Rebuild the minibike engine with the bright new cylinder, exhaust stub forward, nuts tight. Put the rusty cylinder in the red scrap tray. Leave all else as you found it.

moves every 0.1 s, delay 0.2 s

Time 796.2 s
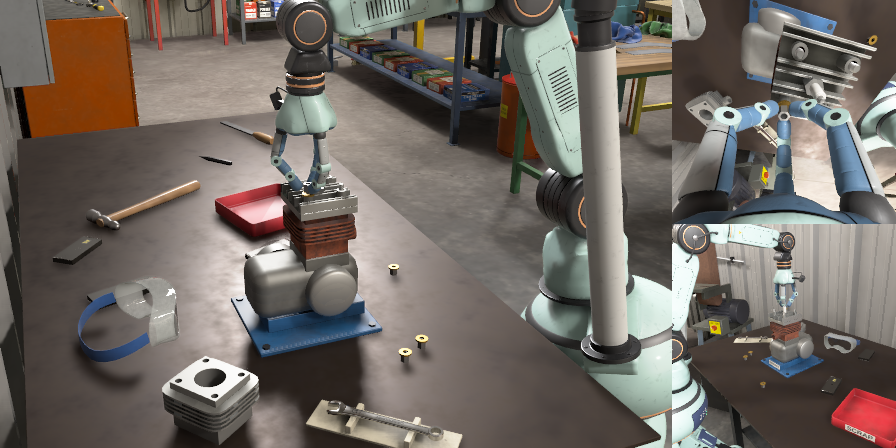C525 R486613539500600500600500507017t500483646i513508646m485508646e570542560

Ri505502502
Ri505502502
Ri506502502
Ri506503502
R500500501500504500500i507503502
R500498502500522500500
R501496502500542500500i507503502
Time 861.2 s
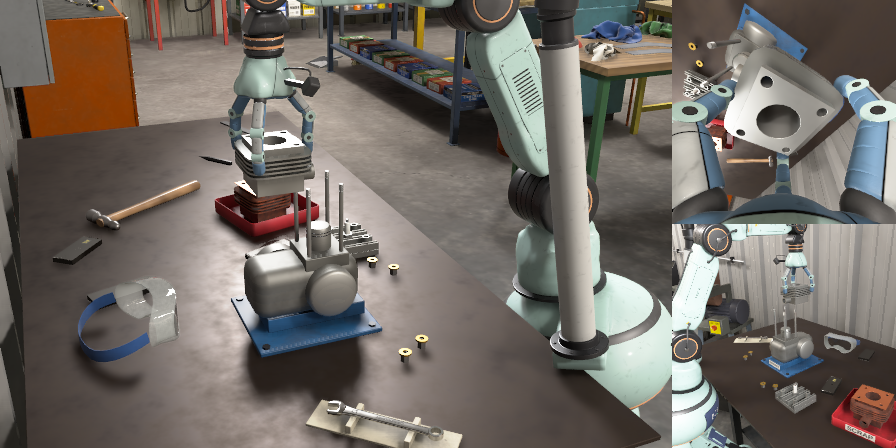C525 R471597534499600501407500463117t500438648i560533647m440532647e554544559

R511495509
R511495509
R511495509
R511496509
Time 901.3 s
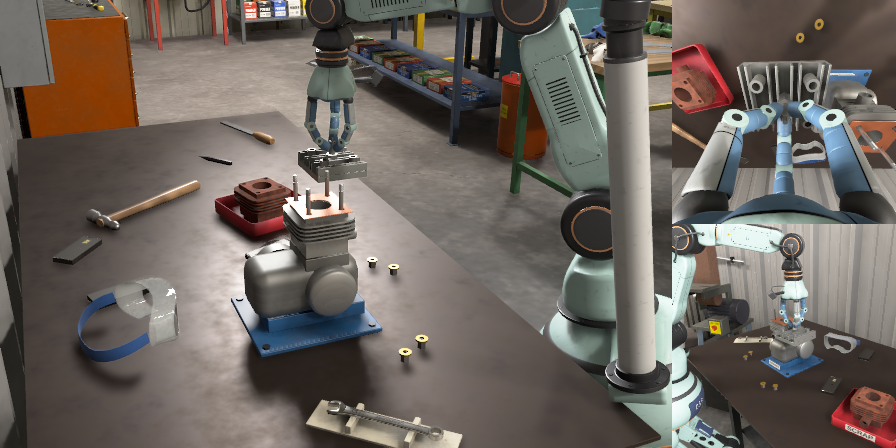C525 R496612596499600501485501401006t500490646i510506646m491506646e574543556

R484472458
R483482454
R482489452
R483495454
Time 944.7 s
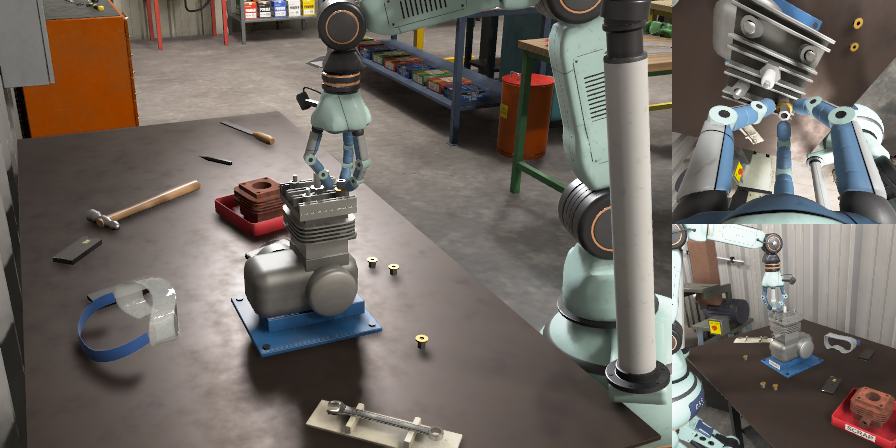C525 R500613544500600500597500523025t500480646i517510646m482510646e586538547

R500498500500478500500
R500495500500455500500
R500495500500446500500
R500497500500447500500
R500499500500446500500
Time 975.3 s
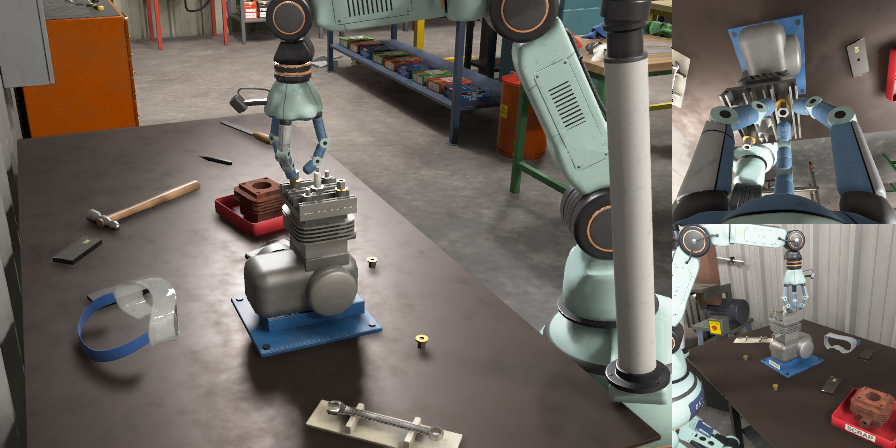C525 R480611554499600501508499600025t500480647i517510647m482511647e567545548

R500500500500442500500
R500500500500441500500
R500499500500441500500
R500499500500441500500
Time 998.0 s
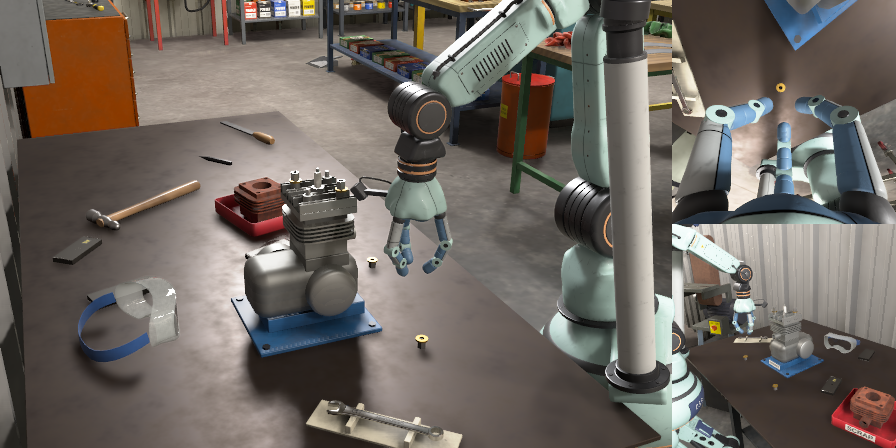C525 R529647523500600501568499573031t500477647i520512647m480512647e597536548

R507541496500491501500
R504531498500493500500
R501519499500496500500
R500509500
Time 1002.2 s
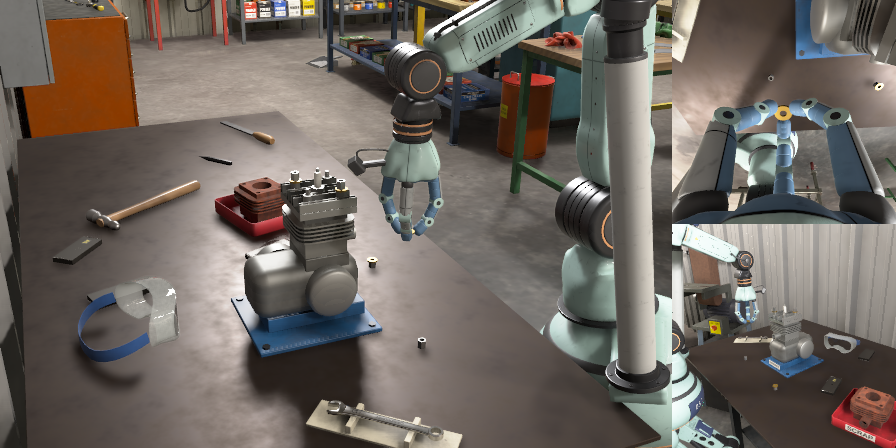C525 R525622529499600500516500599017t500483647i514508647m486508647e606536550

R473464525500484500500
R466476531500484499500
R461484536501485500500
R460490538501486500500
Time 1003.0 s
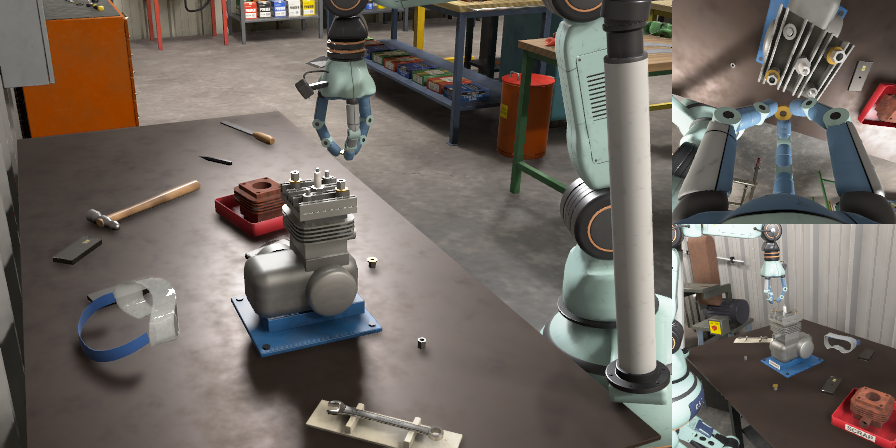C525 R498602556500600500472500596017t500483647i514508647m486508647e585539548

R495514505501495501500
R500510500
R500503499501499500500
hold
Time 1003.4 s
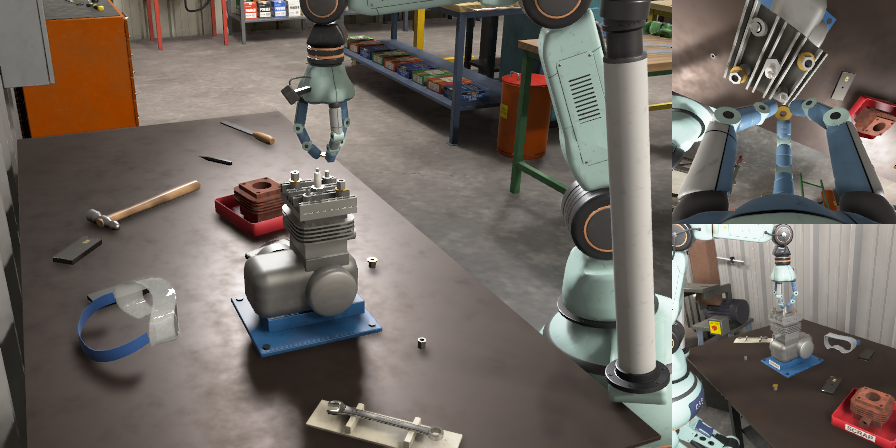C525 R494607560499600500463499593017t500483647i514508647m486508647e580540549

R500500500
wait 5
R500501500
hold
hold
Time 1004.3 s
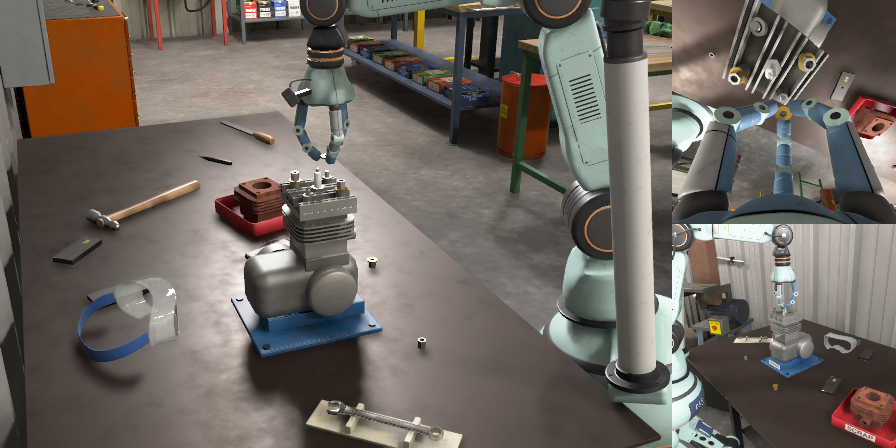C525 R494607560500600501462499593017t500483647i514508647m486508647e580540548

hold
R500506499
R500511499
R500512499
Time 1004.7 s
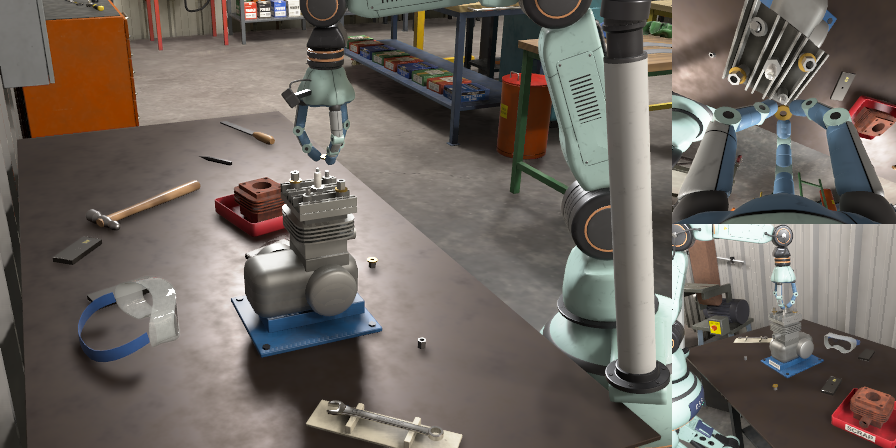C525 R494608560500600501462499593017t500483647i514508647m486508647e580540548

R500511499
R500508500
R500505500
R500504500
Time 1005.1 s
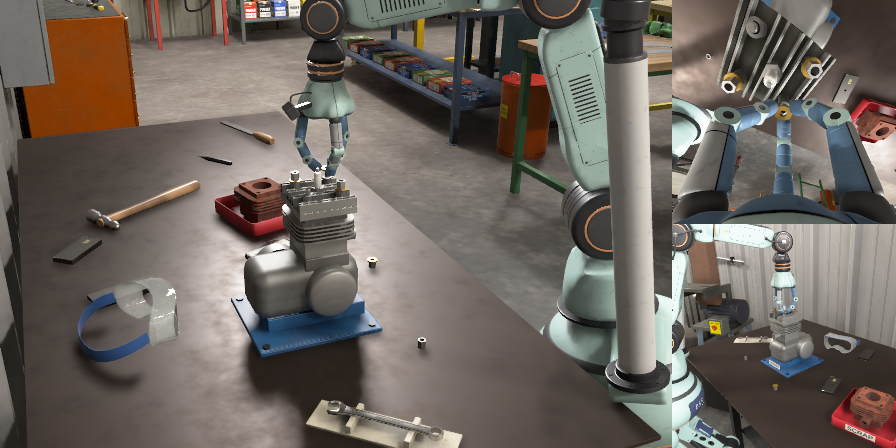C525 R494613559500600501462499593017t500483647i514508647m486508647e580540548

R500505500i496497498m505497498
R500506500
R500505500
R500503500
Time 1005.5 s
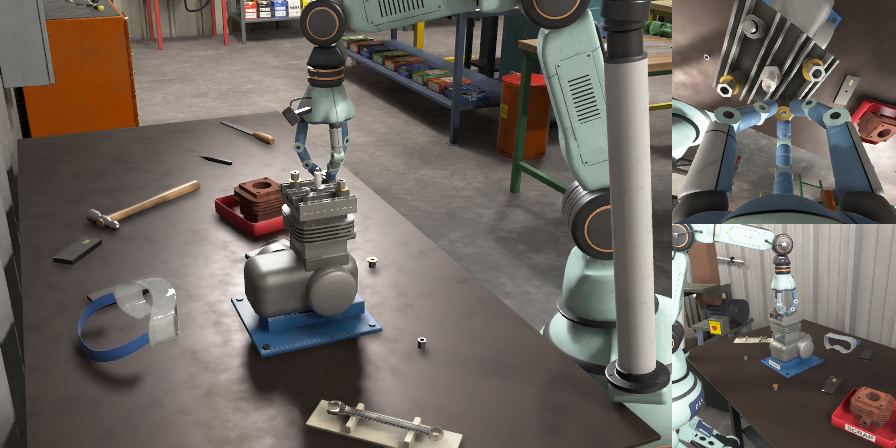C525 R494615559500600501462499593017t500483647i514508647m486508647e579540549

hold
hold
hold
hold
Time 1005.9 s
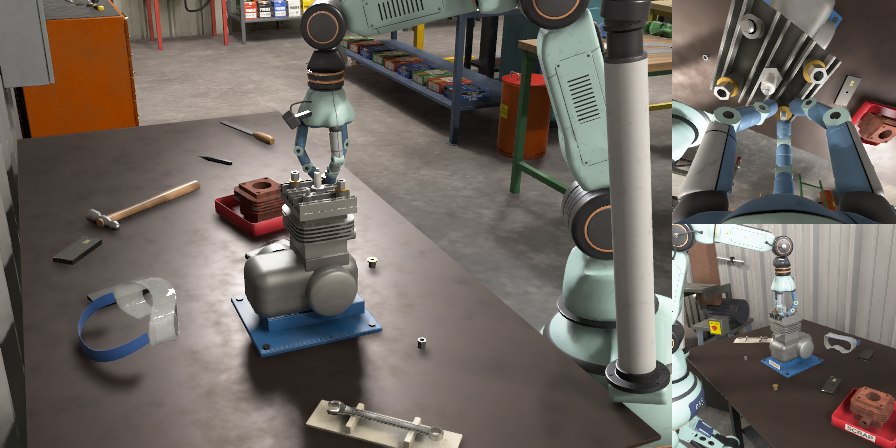C525 R494616559500600501462499593017t500483647i514508647m486508647e579540549

hold
Ri496498498
Rt500502499i498499499m502498499
Rt500499500i501500500m499500500
Rt500497500i502501500m498501500
Rt500495500i504502500m496502500
Rm497502500
Rt500499500i503502500m496502500
Rm498501500
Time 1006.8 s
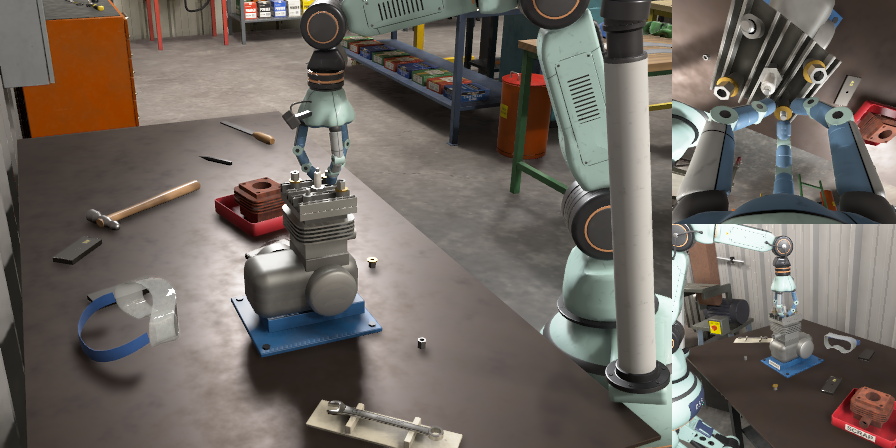C525 R494616559500600501462499593023t500479647i517509647m483509647e579540549

Rt500501500
Ri500501500
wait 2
R500494500t500501500i498499500m503499499
R500487500500499500500t500504499i495497498m506497498
R500479500500495500500t500501500i499500500m502500500
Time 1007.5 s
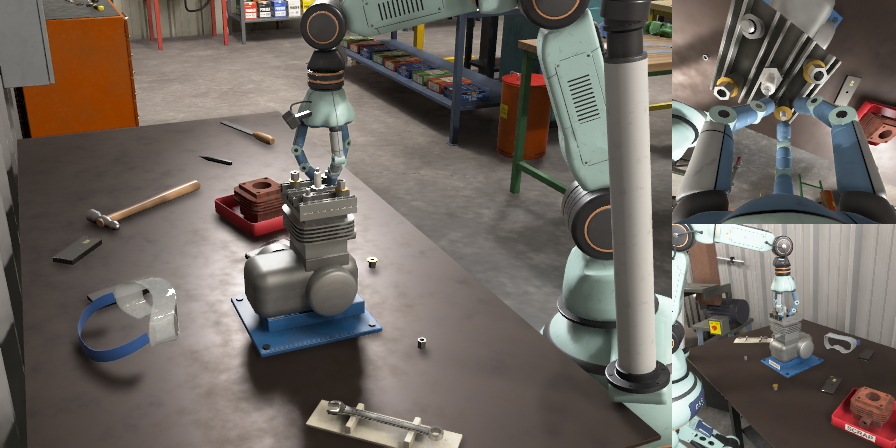C525 R494616559500600501462499593027t500479647i519511647m481510647e579540549

R502475498500489500500t500504499i496497498m505497498
R512479488500479500500t500500501i501500501m499501501
R524488477500471500500
R534496468500467500500i501501501
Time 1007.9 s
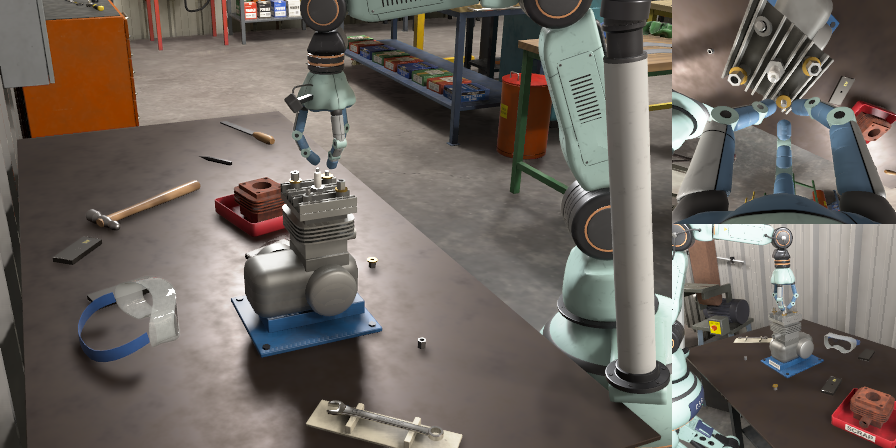C525 R494608559499600501455499589021t500481646i516509646m485509646e581540548

R537502464500466500500
R538506463499465499500m499500500
R538509464499464499500
R535518467500462499500
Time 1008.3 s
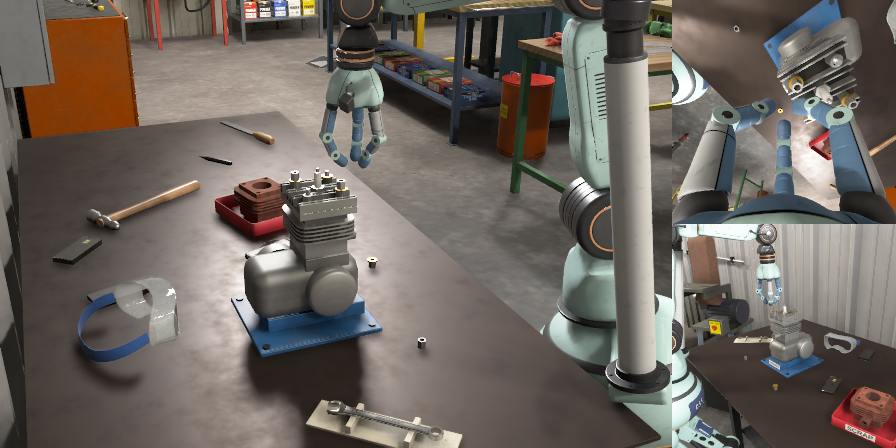C525 R507605546499600502419498558022t500481647i516509647m484509647e594537547

R530528471500461499500
R522539479499462499500
R514547486499464499500
R511551489499464499500
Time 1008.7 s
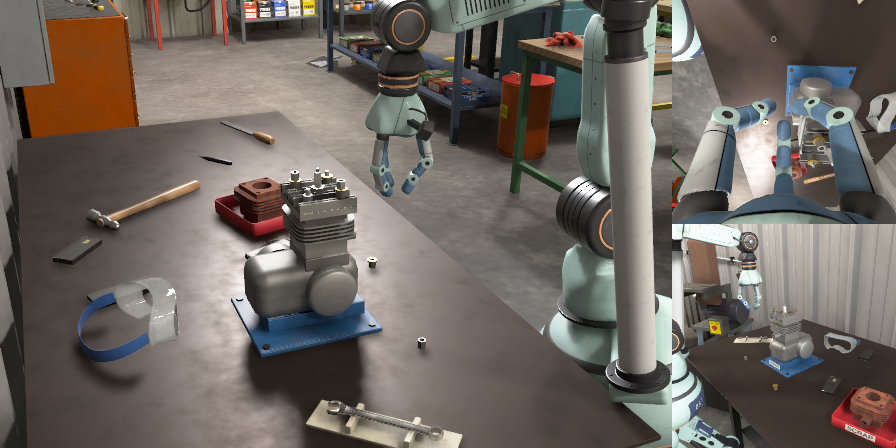C525 R523615530499600502400499498022t500481647i516509647m483509647e606536550

R510551491500465500500
R509551491500466500500
R509551491500466500500
R509551491500465500500
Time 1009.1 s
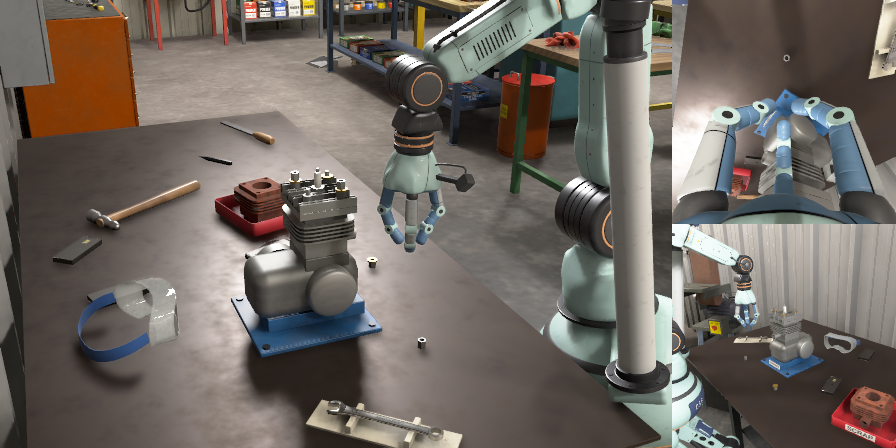C525 R528638526499600501415500447022t500481647i516509647m483509647e600536549

R509550491499466500500
R507543494499471500500
R505536496500476500500
R502526498500483500500
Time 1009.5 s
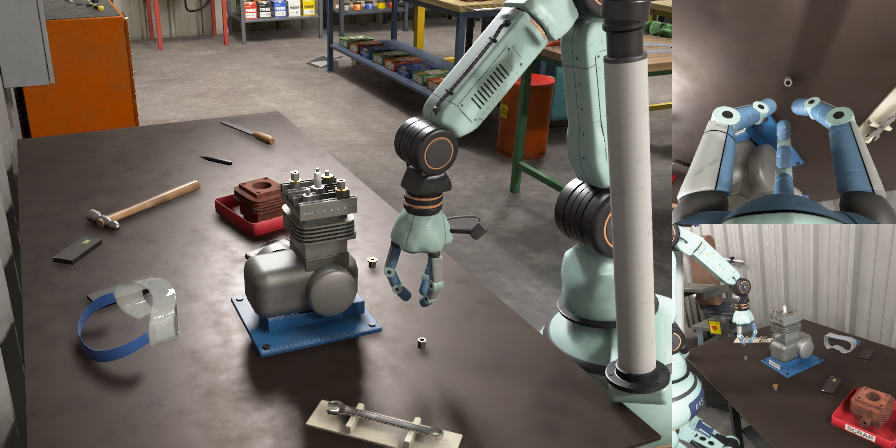C525 R531657522500600501448500415022t500481647i516509647m483509647e592537547

R501516500500489500500
R500508501
R500502500
R500500500500500500500
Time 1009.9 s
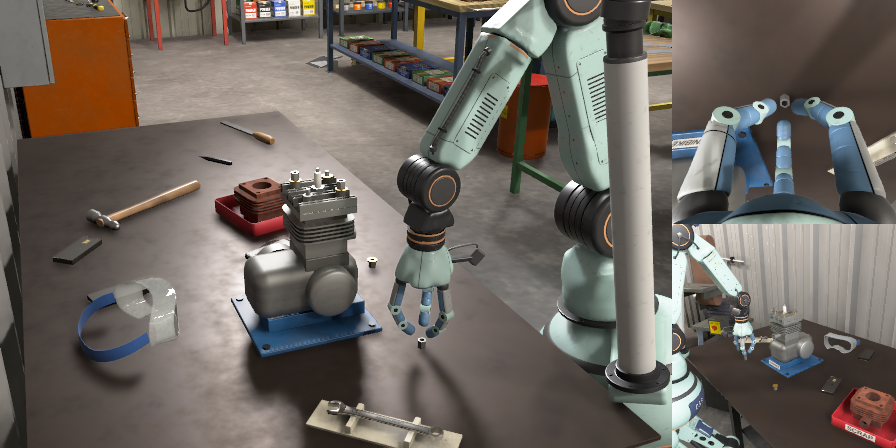C525 R533669521500600501473501404022t500481647i516509647m483509647e582539543

hold
hold
R500500500500506501500
R500502499500514501500
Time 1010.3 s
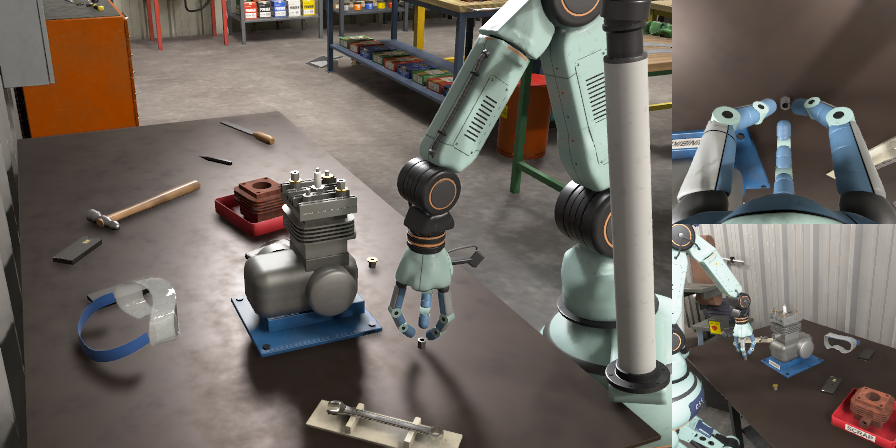C525 R533670521500600501475501403022t500481647i516509647m483509647e582539543

R500504499500523500500
R500505500500528500500
R500506500500525500500
R501507500500518500500
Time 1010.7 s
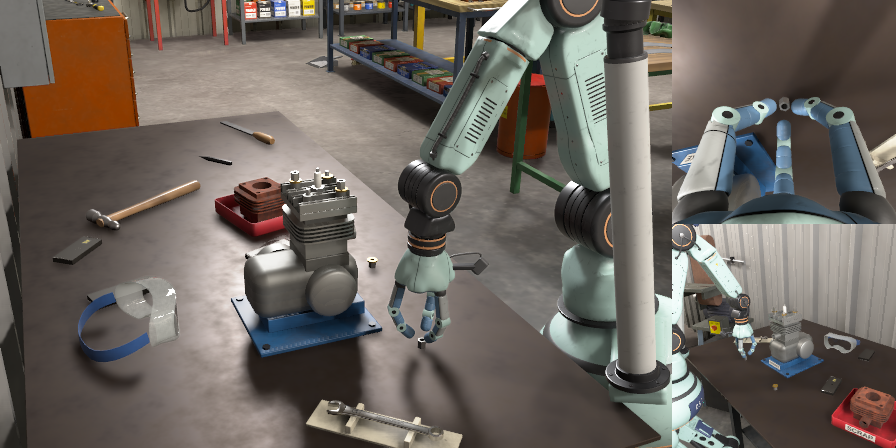C525 R533671521499600501451500413022t500481647i516509647m483509647e581539543

R501508500500509500500
R500508500t500506500i496497500m505497500
R500505500
R500502500t500506500i496497500
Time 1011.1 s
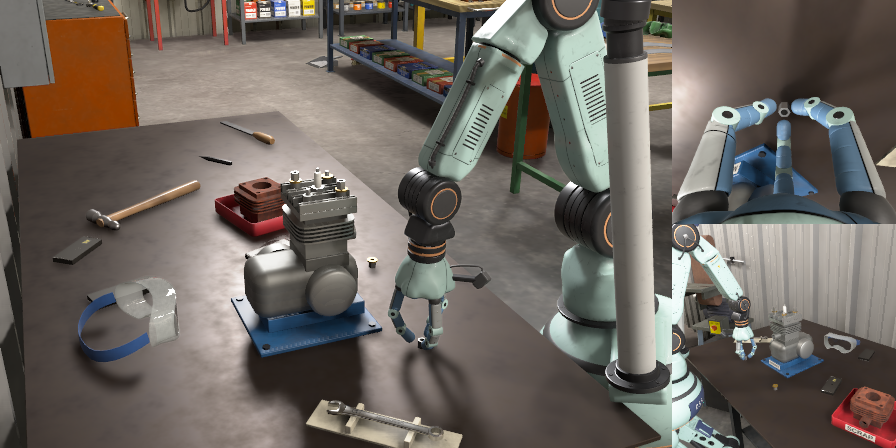C525 R533675521499600501433500426021t500482647i516509647m484509647e578541542

Rt500504498i496498498m504498498
Rt500509495i489494494m511494494
Rt500510495i488494494m511494494
Ri488493494m512493494
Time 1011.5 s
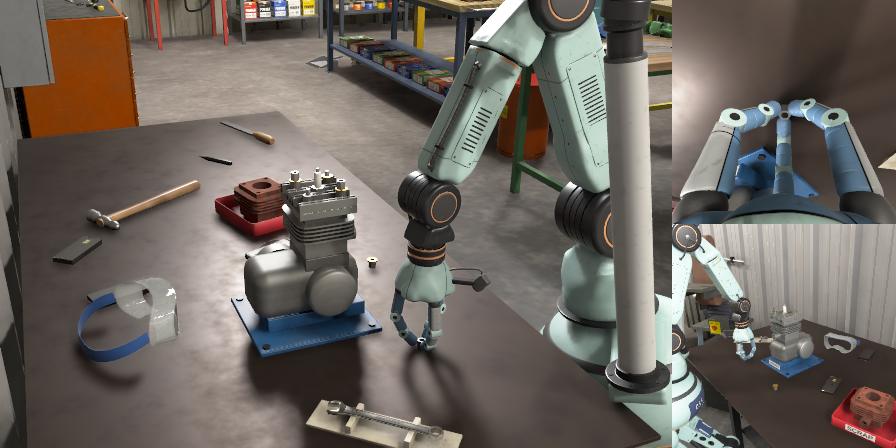C525 R533675521499600501433500426010t500488646i512507646m489506646e577541542

Rt500511495i486491492m514492492
hold
R500499500t500510495i488493493m512493493
R500494500t500509496i489494494m511494494
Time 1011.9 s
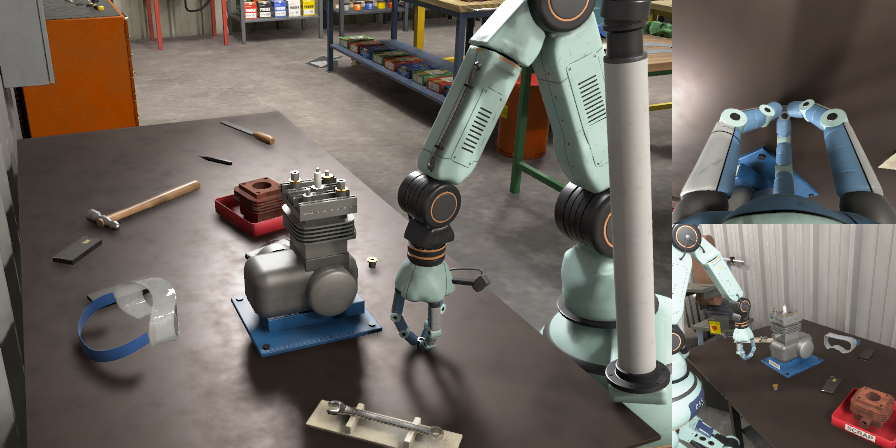C525 R533675521499600501433500426008t500489646i511506646m490506646e577541542

R499487501500499500500t500508496i490494494m510494494
R498478502500493500500t500507497i491494495m509495495
R496469504500487500500i491495495
R494460506500480500500t500506497i492495496m508496496
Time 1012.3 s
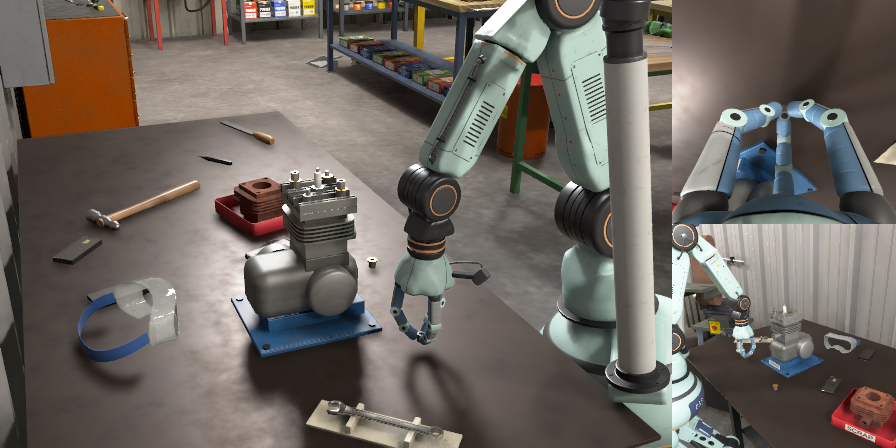C525 R532671521499600501434500425008t500489646i511506646m489506646e580540542

R493453507500476500500t500507496i491495495m509495495
R492450507500474499500t500508496
R491449508500473499500i490494494
R491449508500473499500i489494494m510494494
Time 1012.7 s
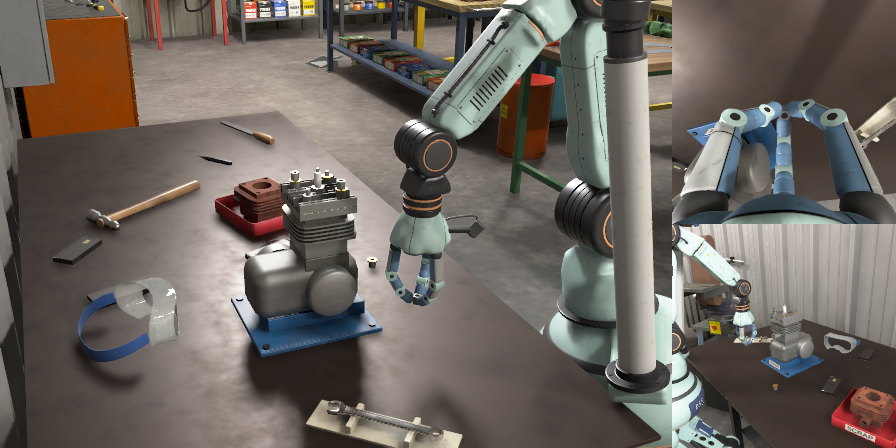C525 R530650524499600501465500406008t500489646i511506646m489506646e596536548

R492450508500474500500t500509496m511494494
R492450508500474500500
R491449508501473500500
R487451511501471500500
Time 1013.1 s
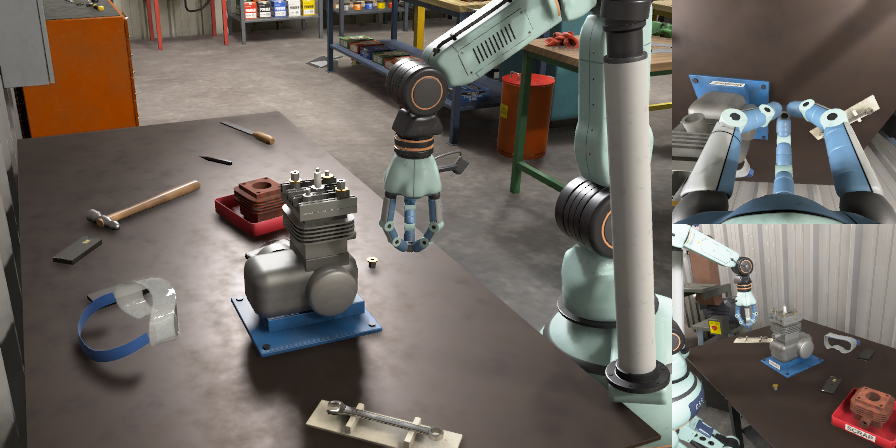C525 R526631527499600500499500400008t500489646i511506646m489506646e603536550

R483455515500470499500
R475464523500470499500t500507497i491494495m509495495
R468475530500470500500
R463485534501471500500m508495495
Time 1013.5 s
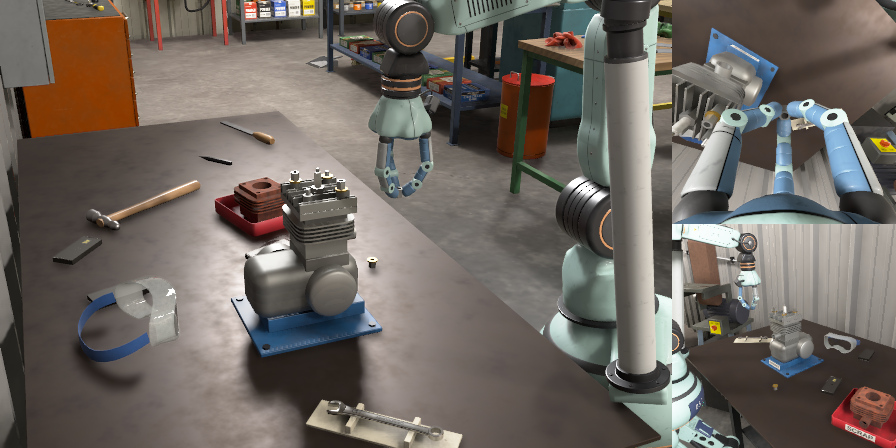C525 R519608535500600500546500411008t500489646i511506646m489506646e604536549

R463492535501473500500t500507497i492495496m508496496
R462494536501473501500t500506497m507496496
R463495535500474501500i493496496
R469501529500476500500t500505497m506496497
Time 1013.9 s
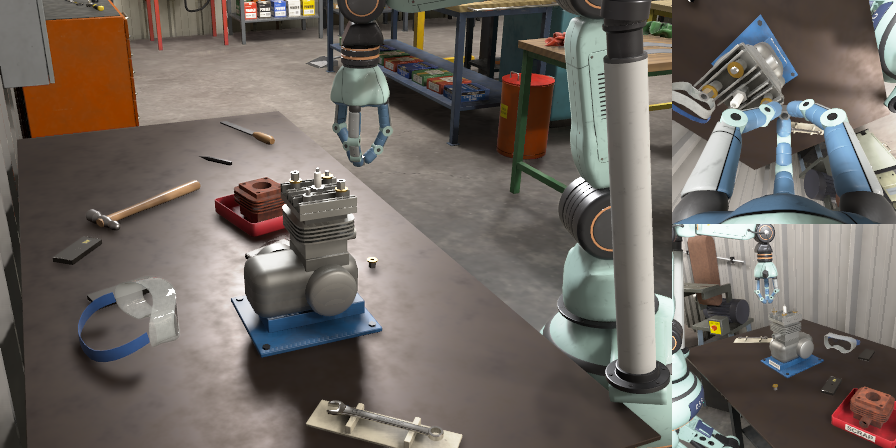C525 R505603548500600500576500435009t500488647i511506646m489506646e594537547

R478509521501479500500
R489513511501485501500
R496513503501490501500t500508496i491495495m509495495
R500508500t500510495i489493493m512494493
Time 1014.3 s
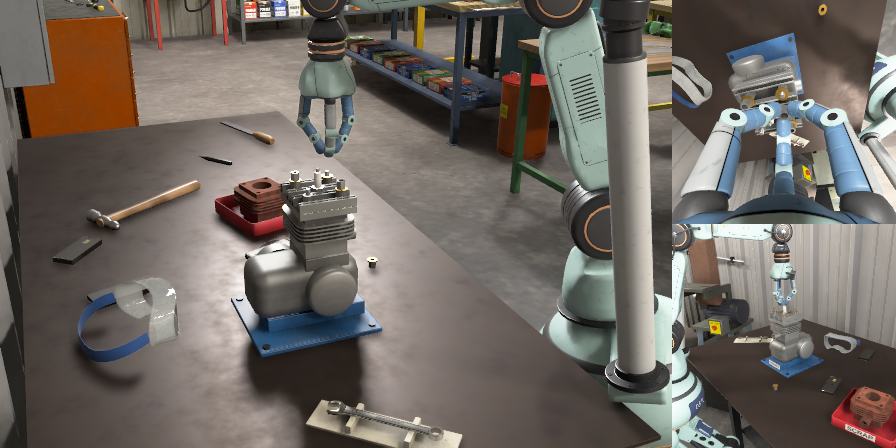C525 R494606560500600500594500466009t500488646i511506646m489506646e580540549

Ri488493493m513493493
Rt500510495i487492493
Rt500511495i487492492m513493492
hold
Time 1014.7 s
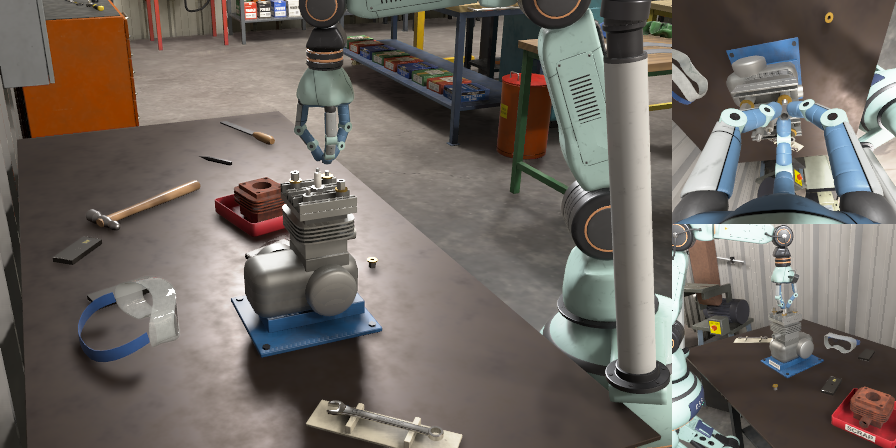C525 R494608560500600501595501469008t500489646i511506646m490506646e580540548

Rt500510495m512493493
Rt500509495i488493493
Ri489494494m510494494
Rt500508496i490494494
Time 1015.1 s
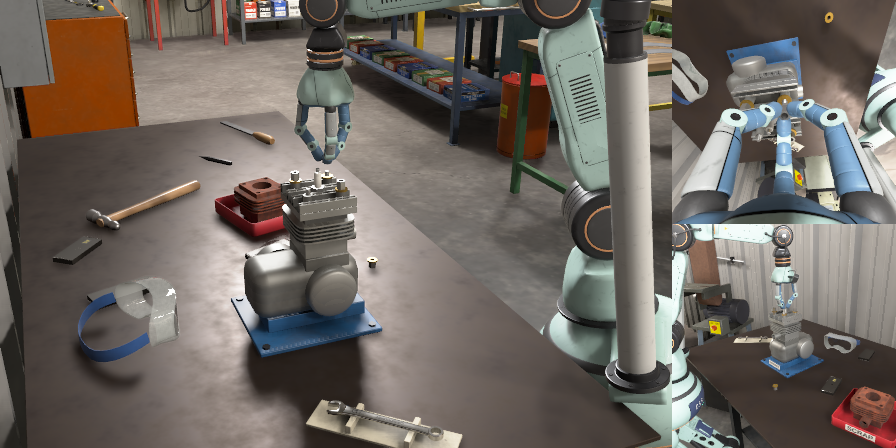C525 R494608560500600501595501469008t500489646i511506646m490506646e580540548

hold
R500501500t500509496i489493494m511494494
R500504499
R500508499
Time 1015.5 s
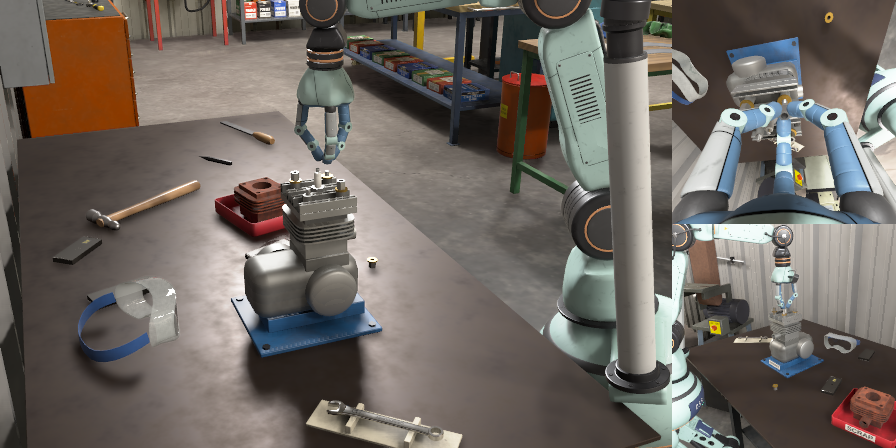C525 R494608560500600501595501469008t500489646i511506646m490506646e580540548

R500508500
R500506500t500508496i490494494m509494495
R500505500t500507496m509495495
R500504500i491495495
